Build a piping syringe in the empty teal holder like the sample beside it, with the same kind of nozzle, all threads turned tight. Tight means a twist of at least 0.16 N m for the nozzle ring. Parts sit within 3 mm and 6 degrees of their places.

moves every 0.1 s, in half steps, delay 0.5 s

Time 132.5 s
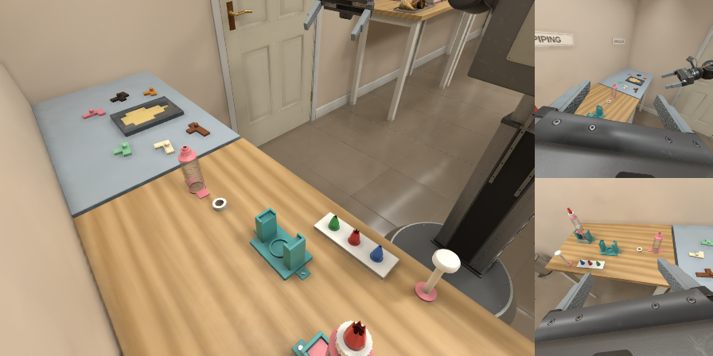C541 R535549432448550430417490554110e593488533 L588520338410507543543509590110e673548261

hold
B502500505
B508500519
R500500497 L500500497 B516501539
B523501555
L497504488 B527502563
R497502490 B528502563
B525501558
B520501546
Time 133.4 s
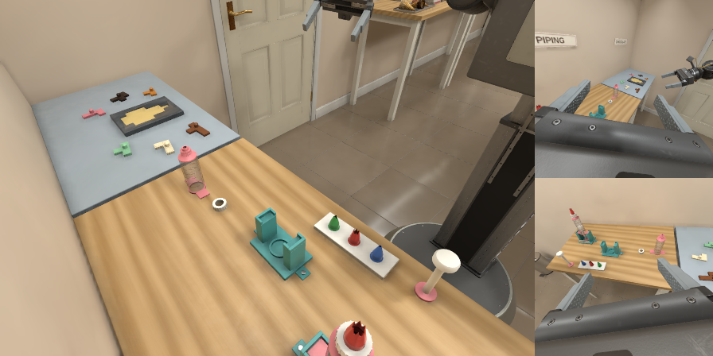C541 R533549427451549428415490552110e590488531 L590519335409507540540509591110e675548260

B512500530
R502498507 B505500513
R501498508 L500498507
hold
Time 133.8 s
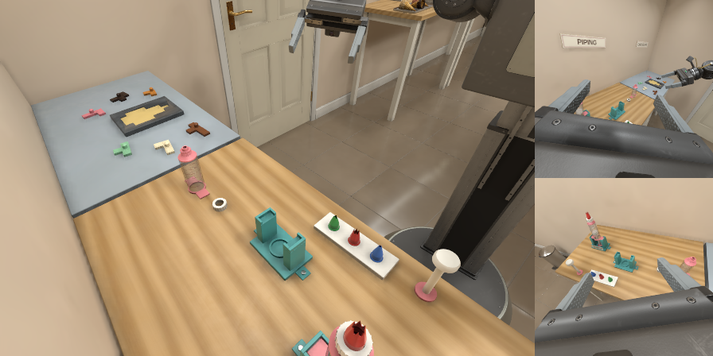C541 R524550392465550421407490535110e563488507 L596520311403507523523509597110e694548256

hold
hold
hold
hold
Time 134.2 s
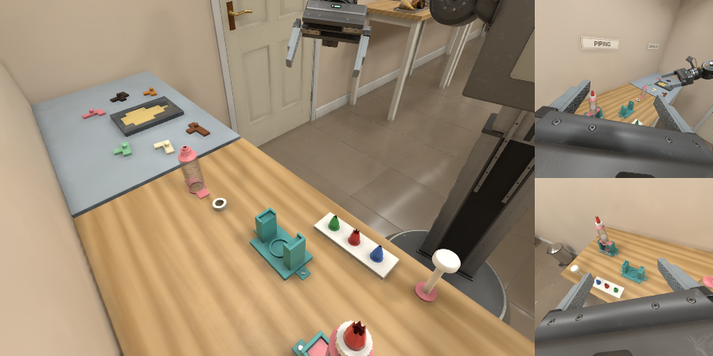C541 R523550378470550419405490529110e550488492 L601520303401507516516509598110e704548254

hold
hold
hold
hold
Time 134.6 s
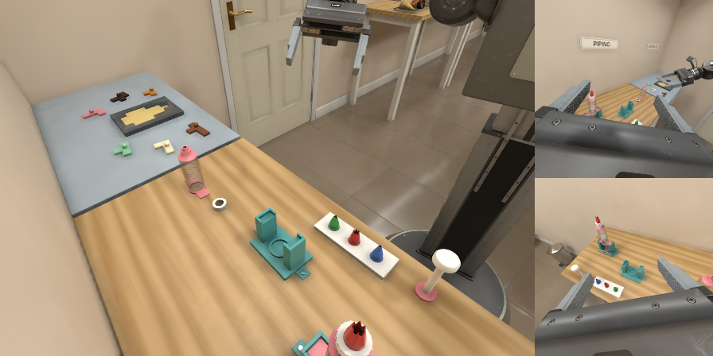C541 R523550379470550418405490529110e550488493 L601520304401507516516509598110e704548254

R486520492495502494500 L501500498
R470540487489504484494
R453564480481506476500 L501500498
R446574472477506471489 L500500497
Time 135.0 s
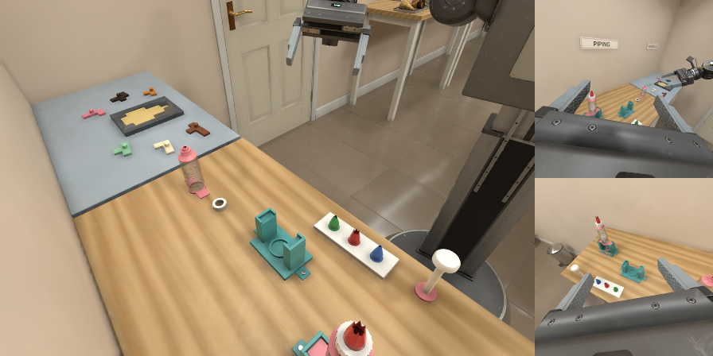C541 R523550379470550418405490529110e550488493 L601520304401507516516509598110e704548254

R450578463477508468500 L505500494
R462572457478508466494 L509500492
R479562452482510467500 L513500490
R491554451484510468500e472698484 L513500492
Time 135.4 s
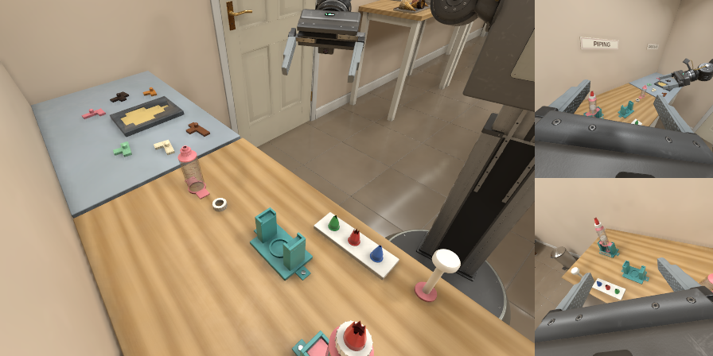C541 R520554377472548417405497530110e546494493 L601520304401507516516509598110e704548254

R507550443488510469492e481720466 L510498493
R531546428491510468500 L510500493
R557538413497508470493 L510500490
R576528407506506475500 L515500486
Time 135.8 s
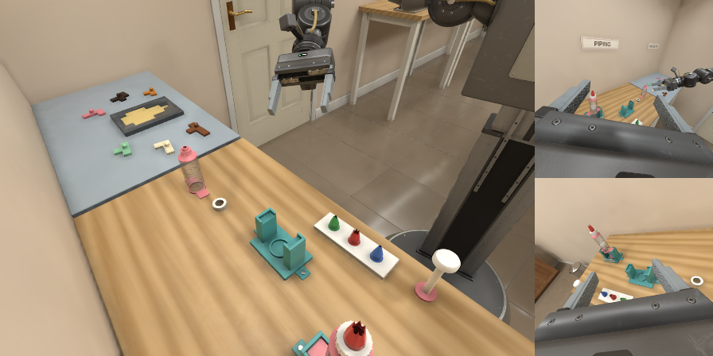C541 R511568370477540411408522533093e534518492 L602520303401507516516509598110e706548254

R590520410514504481494 L516500485
R594514418520502487500 L517500488
R596514424526500492495 L514500488
R594516428530498497500e458454302 L513500490
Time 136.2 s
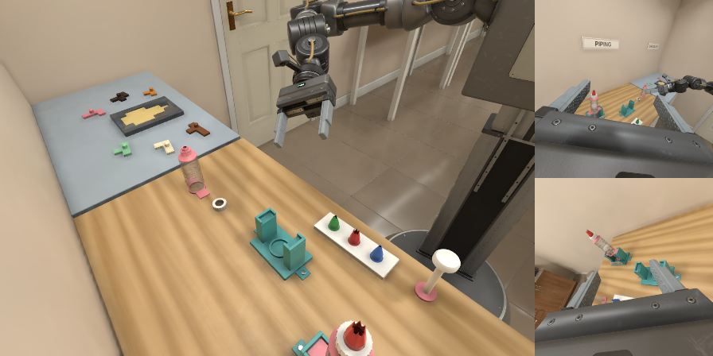C541 R513578359480538410418543537079e529556486 L604520302401507516516509598110e709549254

R594518428534498501495e464412294 L514500488
R591522428538496503500e483374298 L515500486
R586526434541494505500e502350312 L516500489
R576532442544494508500e522354330 L513500490
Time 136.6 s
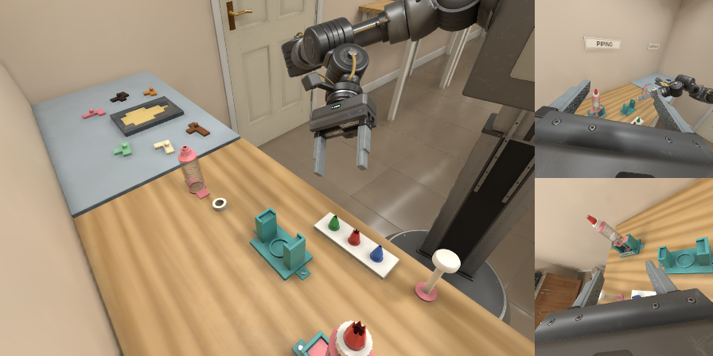C541 R530582342483548414424550543067e522572460 L607520299401507516516509598110e713550255

R564536451544494508500e542380349 L510500493
R556540455544494508500e556406367 L508498493
R551544458541492508500e565424382 L508498493
R545546459541492508500e570434392 L506500495
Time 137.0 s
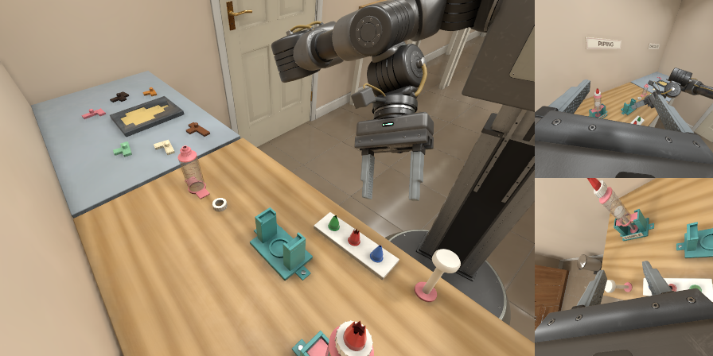C541 R547586328485565426423539551062e515559422 L609520296401507516516509598110e718550255

R539544464538492509500e573442405 L508500496
R530538470534492508500e570452420
R520532480524494505500e551474445
Re527488473 L499500502
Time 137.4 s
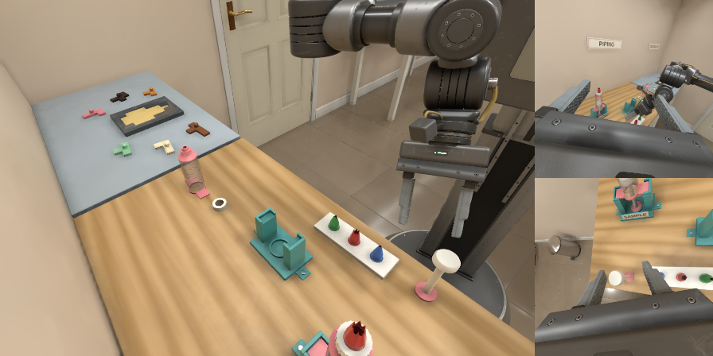C541 R559593318483583446419520556062e522536393 L611520295401507516516509598110e721551256

R501504498503500500500
R499500502500500500500
hold
R502502501
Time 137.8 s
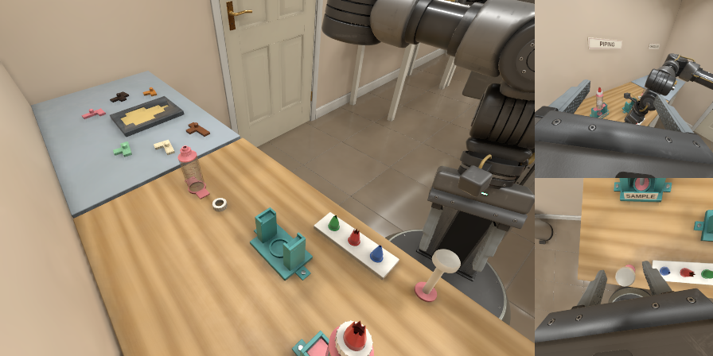C541 R566601311481592466416502554062e535524374 L612520294401507516516509598110e723551256

R501518506e499498502
R498534509e500498500
R496542509e505494496
R498538506e506494495
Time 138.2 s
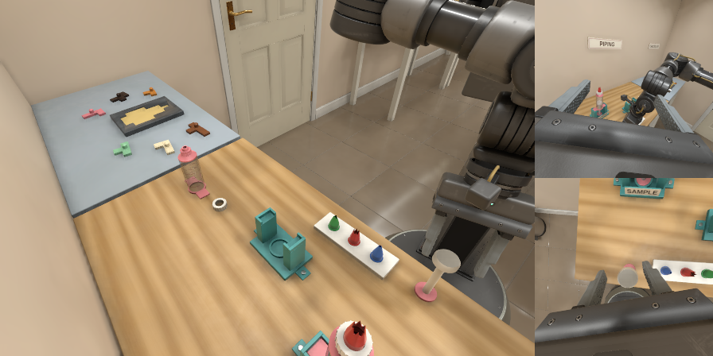C541 R567602310480593469416500554062e538523371 L612520294401507516516509598110e723551256

R500530503e508498493
R500522500500500500486
R500516500
R500512500
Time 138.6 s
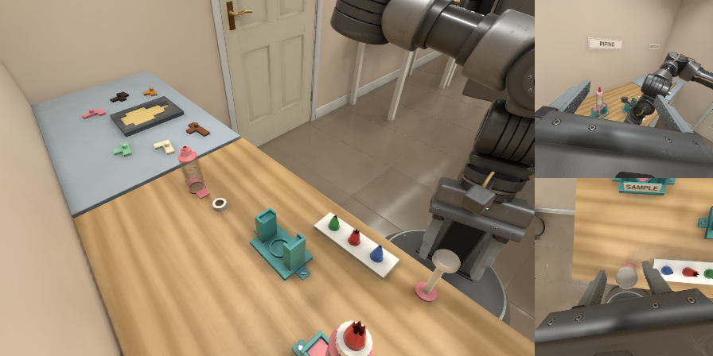C541 R567606311480593469416500554062e538523371 L612520294401507516516509598110e723551256

hold
hold
hold
R500500500500500500482
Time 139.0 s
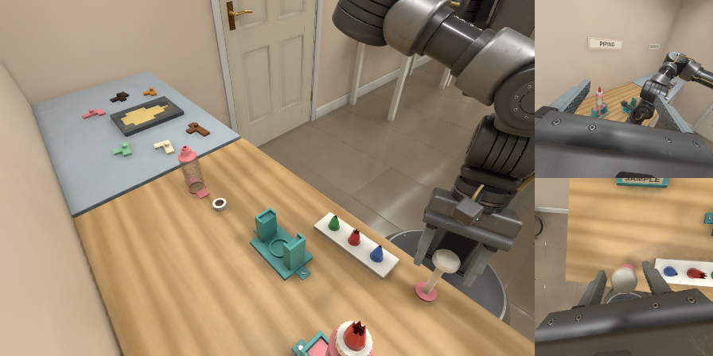C541 R567612311480593469416500554062e539523370 L612520294401507516516509598110e723551256

hold
R499500502
hold
R500496500
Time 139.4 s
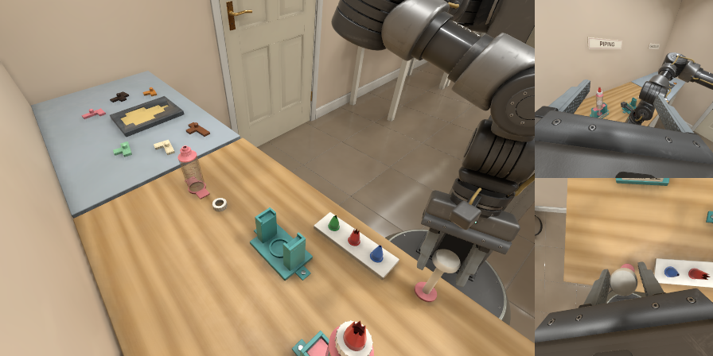C541 R567613311480593469416500554048e539524369 L612520294401507516516509598110e723551256

R500490500500500500490
R500480500
R500470500
R500470500
R502480501
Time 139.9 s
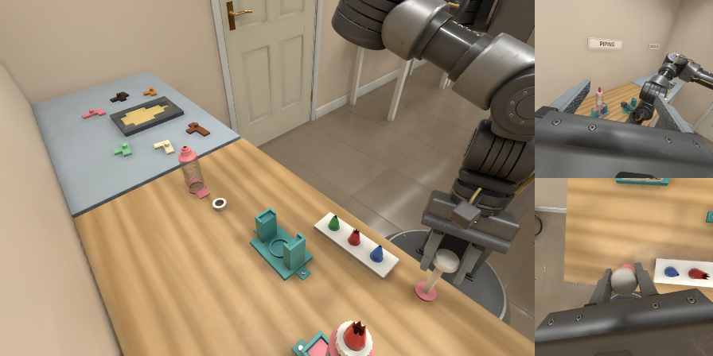C541 R566613312480593469416500554038e539524369 L612520294401507516516509598110e723551256

hold
hold
L500500500
R497498500
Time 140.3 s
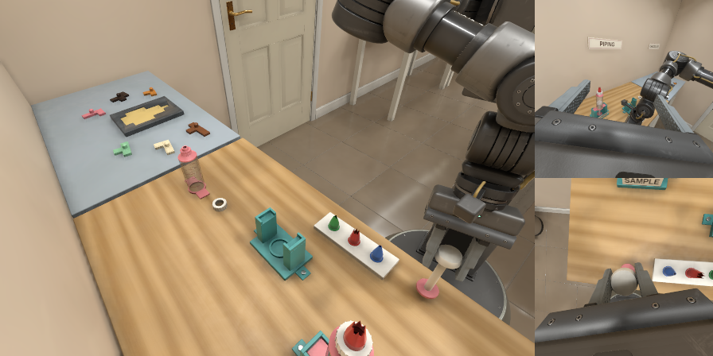C541 R566609311480593469416500554037e539522370 L612520294401507516516509598110e723551256

R489484504
R473468510500502500500e491462523
R444460521500504500500e479448542
R420460530500508500500e465452561
R401462539500510500500
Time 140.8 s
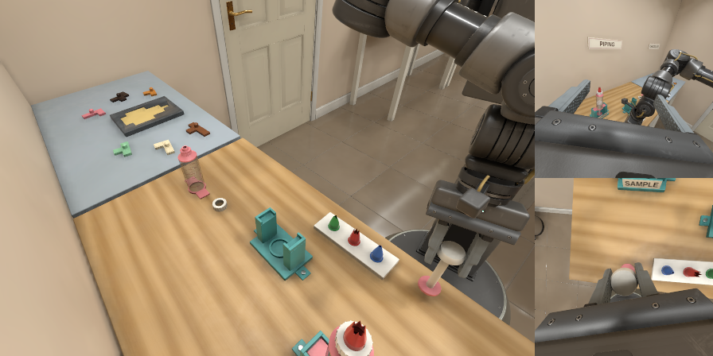C541 R567608311480593469416500554037e539520370 L612520294401507516516509598110e723551256

R395464541500512500500
R393464543500514500500
R393462543500514500500
R393462543502514501500
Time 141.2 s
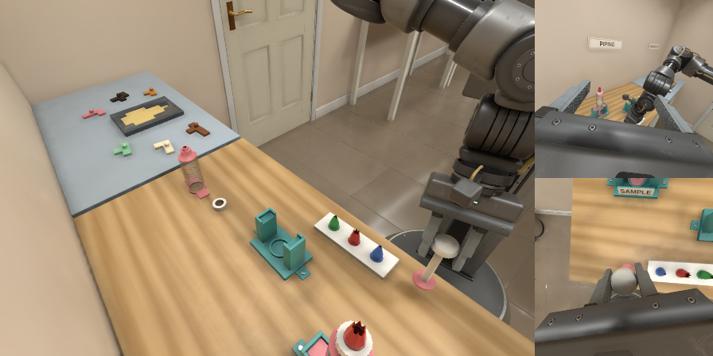C541 R562603313480593469416500555037e537514374 L612520294401507516516509598110e723551256

R395464541502514501500e473484570
R393466543502514501500e477484568
R391470543500514500500e479488564
R392478542500514500500
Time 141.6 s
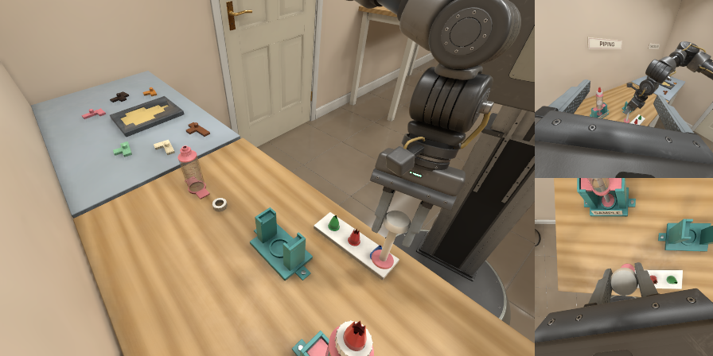C541 R543596321478593471421500561037e528510389 L612520294401507516516509598110e723551256

R395492541500514500500
R411520533499512502500
R431552523499512502500
R459578512502510501500
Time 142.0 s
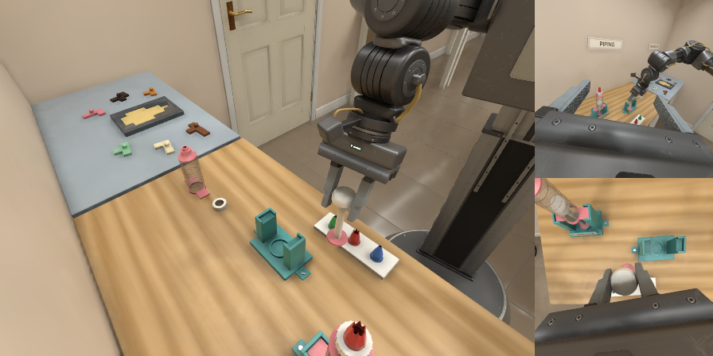C541 R523589329475593474426500568037e523507403 L612520294401507516516509598110e723551256

R479588504502508501500
R494580501
R500560500499502502500
R500532500
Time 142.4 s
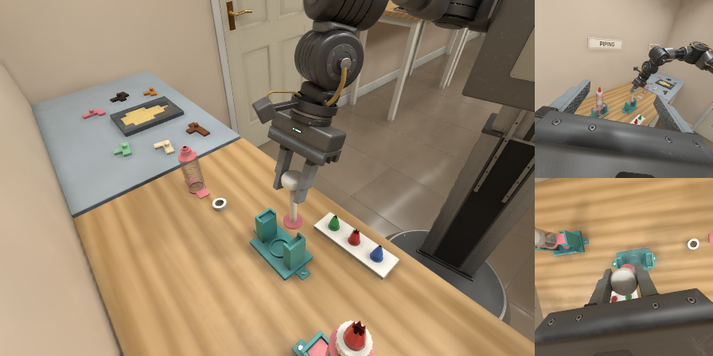C541 R503587337473593475433500574037e519509412 L612520294401507516516509598110e723551256

R500514500
hold
R502500501
hold
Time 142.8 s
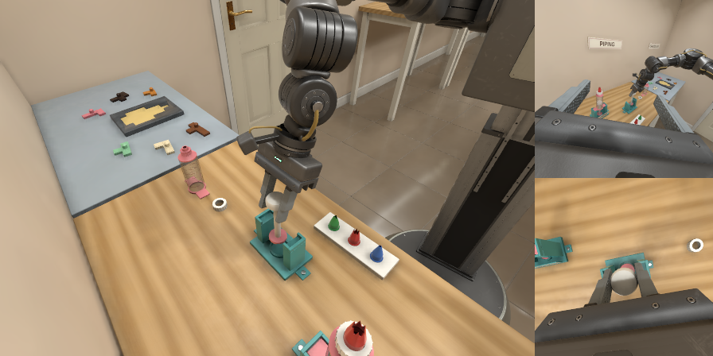C541 R497603338472593478437499577037e517518411 L612520294401507516516509598110e723551256

R503498500
R507500498
R508502496
hold
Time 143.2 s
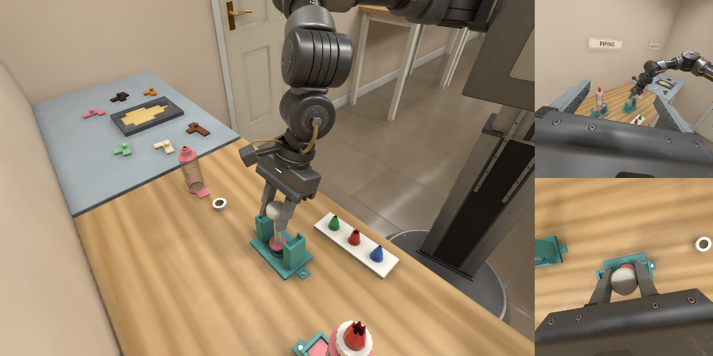C541 R497607338471593477437499578037e516521411 L612520294401507516516509598110e723551256

hold
hold
hold
R500502500
hold
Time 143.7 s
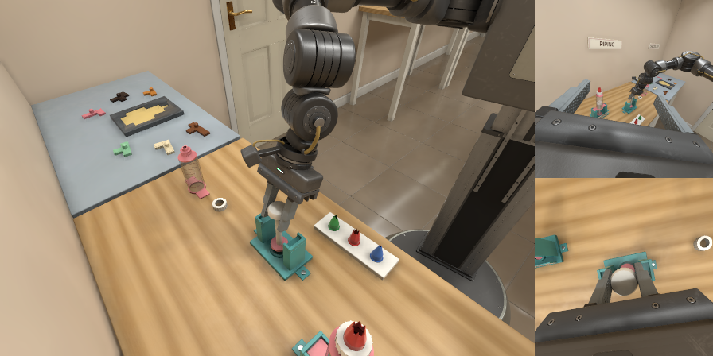C541 R498607338471593477437499578037e517521410 L612520294401507516516509598110e723551256

R498506499
R497508500
R499510502
R500510500
R500510500
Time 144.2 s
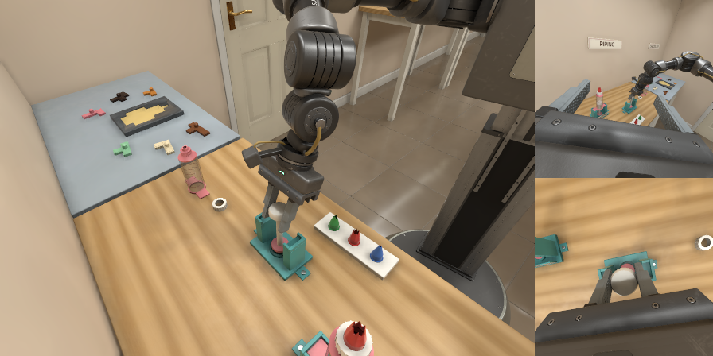C541 R498608338471593477437499578037e517521410 L612520294401507516516509598110e723551256

R500510500
R500508500
hold
R500500500
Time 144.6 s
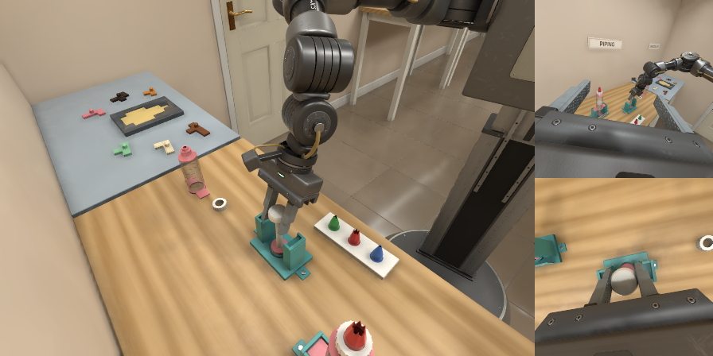C541 R498609338471593477437499578037e516522410 L612520294401507516516509598110e723551256

hold
hold
hold
hold
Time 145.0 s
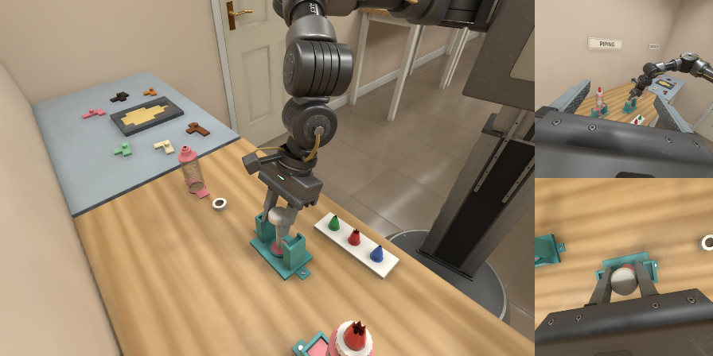C541 R498611337471593477437499578038e516523410 L612520294401507516516509598110e723551256

hold
R502500501500500500516
hold
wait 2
R500488500
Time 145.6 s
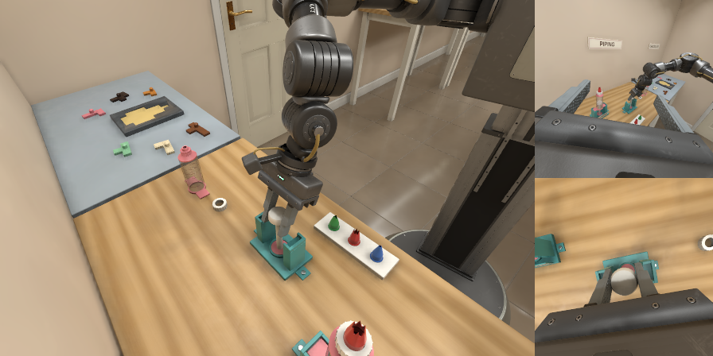C541 R498611337471593477437499578038e516523410 L612520294401507516516509598110e723551256

R499462502
R491438506498502499500
R478424519500504500500
R459432539500506500500
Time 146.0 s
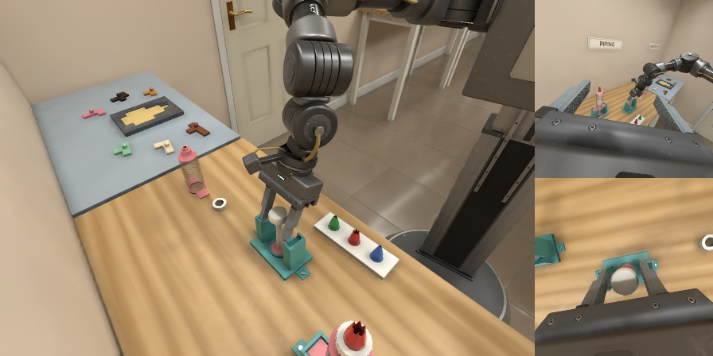C541 R498611338471593477437499578054e516523410 L612520294401507516516509598110e723551256

R433454563500508500500
R415478581500510500506
R406492590500510500500e490500574
R406494590500510500507
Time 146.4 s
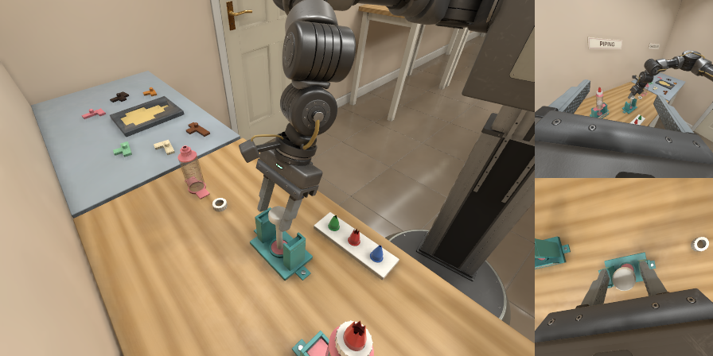C541 R497603338471593477437500578054e516520411 L612520294401507516516509598110e723551256

R410494588500508500500
R410494588499510502505
R409496589499510502500
R409496589499510502500
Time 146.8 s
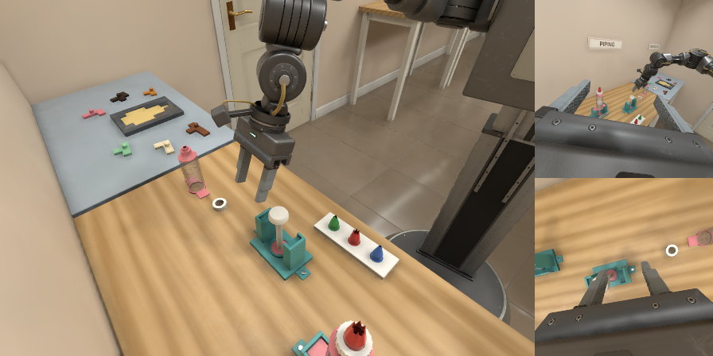C541 R485595350470593479442500581060e515516421 L612520294401507516516509598110e723551256

R409496589500508500500
R411496586502508501500
R418498581502508501500e500504510
R432506564499506502500e498508503
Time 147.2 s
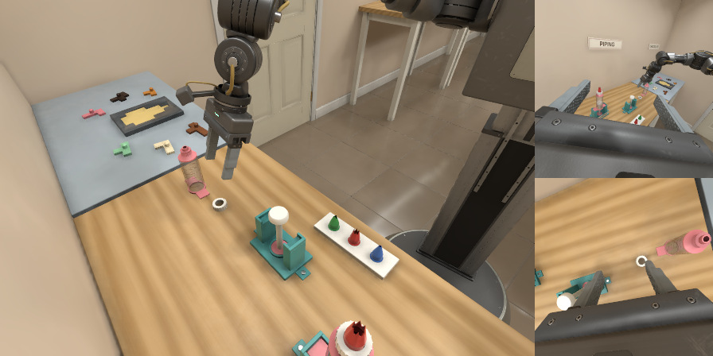C541 R468594367469593480447500585070e514517434 L612520294401507516516509598110e723551256

R455518544499504502500e497510500
R477526525
hold
R496506502
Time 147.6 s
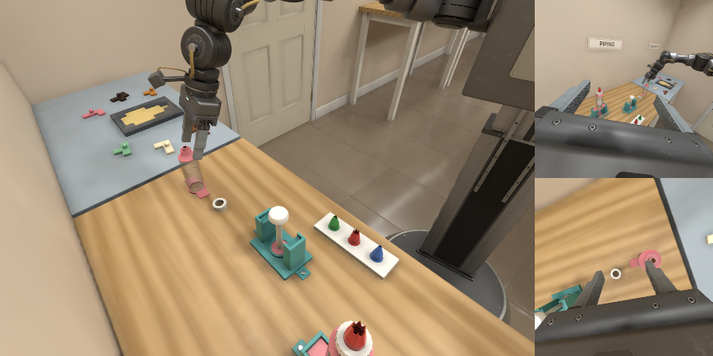C541 R451593384468593482451500587070e514519441 L612520294401507516516509598110e723551256

hold
hold
R503518500
R504536501
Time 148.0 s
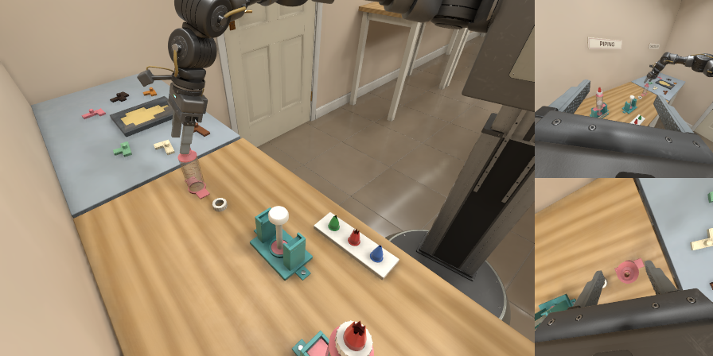C541 R443597392467593482453500589070e514521441 L612520294401507516516509598110e723551256

R505548504
R502548501
R502546501
R502540501
